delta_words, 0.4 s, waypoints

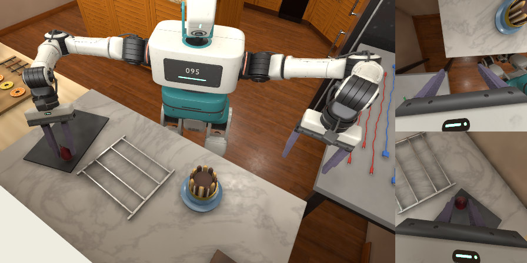R -425 690 452, 12 89 -44, -96 0 -27, 38. L 342 564 363, 0 100 0, -89 0 46, 104. Base. Camera 1618, 4 77 63, 100 -5 0

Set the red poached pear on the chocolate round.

R up 13 close 3 L right 0 B500500500
